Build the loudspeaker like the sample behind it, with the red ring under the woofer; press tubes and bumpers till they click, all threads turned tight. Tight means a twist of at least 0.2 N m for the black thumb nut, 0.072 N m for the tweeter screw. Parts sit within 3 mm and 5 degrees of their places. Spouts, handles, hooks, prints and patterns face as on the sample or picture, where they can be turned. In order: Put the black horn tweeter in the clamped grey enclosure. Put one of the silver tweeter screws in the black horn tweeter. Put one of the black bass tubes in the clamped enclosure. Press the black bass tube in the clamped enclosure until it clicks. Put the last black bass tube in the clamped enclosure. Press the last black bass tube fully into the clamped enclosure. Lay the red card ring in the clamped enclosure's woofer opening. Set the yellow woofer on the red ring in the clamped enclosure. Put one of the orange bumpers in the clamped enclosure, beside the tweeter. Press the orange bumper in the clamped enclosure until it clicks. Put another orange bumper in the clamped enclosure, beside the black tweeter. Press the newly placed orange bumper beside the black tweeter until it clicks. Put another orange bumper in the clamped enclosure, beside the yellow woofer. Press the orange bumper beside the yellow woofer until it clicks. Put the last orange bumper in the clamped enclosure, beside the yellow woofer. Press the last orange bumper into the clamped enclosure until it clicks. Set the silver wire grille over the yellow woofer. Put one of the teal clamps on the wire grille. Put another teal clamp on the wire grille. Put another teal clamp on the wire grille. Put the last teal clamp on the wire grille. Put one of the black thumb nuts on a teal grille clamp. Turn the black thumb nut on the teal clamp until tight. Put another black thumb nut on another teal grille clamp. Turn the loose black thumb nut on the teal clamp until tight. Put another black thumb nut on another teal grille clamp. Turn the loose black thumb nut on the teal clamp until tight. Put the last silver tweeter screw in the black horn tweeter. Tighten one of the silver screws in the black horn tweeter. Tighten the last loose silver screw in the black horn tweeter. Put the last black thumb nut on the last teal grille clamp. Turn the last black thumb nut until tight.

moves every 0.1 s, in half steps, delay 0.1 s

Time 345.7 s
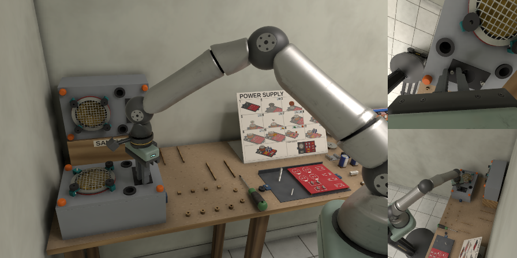C527 R468635431500600500424500565016e546531425

R500502500499398499500
R500500500500398500500
R499500499500398500500
R500500500500398500500
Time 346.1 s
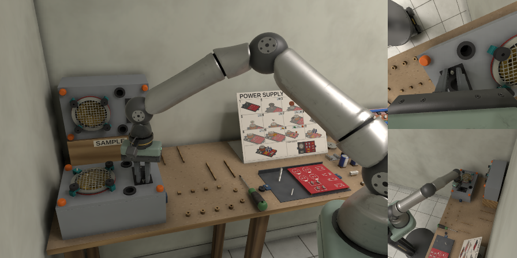C527 R468635430500600500402500482016e549536433

R501502501500400500500
R500500500500400500500e509524527
R500500500500398500500
R499500501500398500500
